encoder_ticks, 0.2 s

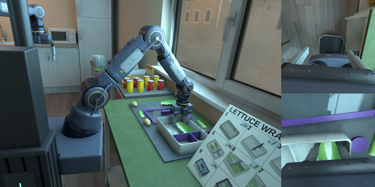R joints 76 26 -4 92 -3 42 -85, 142 -645 29, 0 0 -100, 14 -99 0, 51. L joints -37 13 -2 91 -16 88 37, 368 82 344, 0 0 -100, 0 -100 0, 110. Torso joints 482. Base. Camera -677 -254 530, 92 -18 -35, -18 -98 5
2912,2348,2004,3100,2011,2522,1079,51,1630,2192,2030,3086,1867,3051,2473,110,482,0,0,2048

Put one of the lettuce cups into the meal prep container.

2912,2348,2004,3100,2011,2522,1080,66,1629,2192,2030,3086,1867,3051,2474,110,482,0,0,2048
